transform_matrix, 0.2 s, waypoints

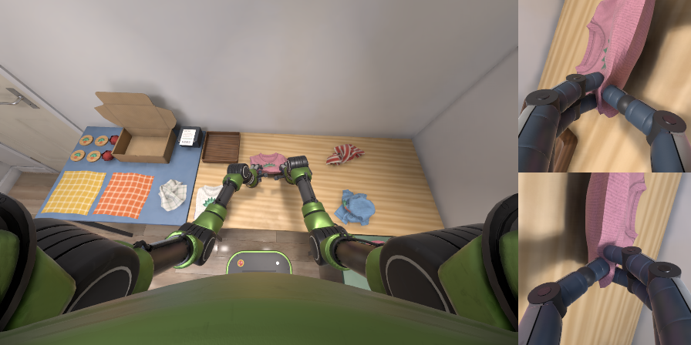R 579 -129 99, 62 21 -76, 72 24 65, 0, tips 0 -4 144, 12 7 148, -12 10 145. L 578 -3 98, 69 -33 -64, -72 -24 -65, 0, tips 0 7 144, 12 -9 148, -12 -12 146. Base. Head 0 63. Camera 97 0 1024, 45 0 -89, 0 -100 0
right matrix: -0.316 0.721 0.617 0.579 0.949 0.240 0.205 -0.129 0.000 0.650 -0.760 0.099; gripper: 0.000; thumb: 0.000 -0.004 0.144; index: 0.012 0.007 0.148; middle: -0.012 0.010 0.145
left matrix: -0.056 -0.720 0.692 0.578 -0.912 -0.245 -0.329 -0.003 0.406 -0.650 -0.643 0.098; gripper: 0.000; thumb: 0.000 0.007 0.144; index: 0.012 -0.009 0.148; middle: -0.012 -0.012 0.146
base: 0.000 0.000 0.000
head: 0.001 1.099

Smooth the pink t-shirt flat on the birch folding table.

right matrix: -0.316 0.721 0.617 0.558 0.949 0.240 0.205 -0.129 0.000 0.650 -0.760 0.081; thumb: 0.000 0.024 0.126; index: 0.012 -0.020 0.132; middle: -0.012 -0.009 0.136
left matrix: -0.056 -0.720 0.692 0.556 -0.912 -0.245 -0.329 -0.002 0.406 -0.650 -0.643 0.080; thumb: 0.000 -0.021 0.126; index: 0.012 0.018 0.133; middle: -0.012 0.010 0.135
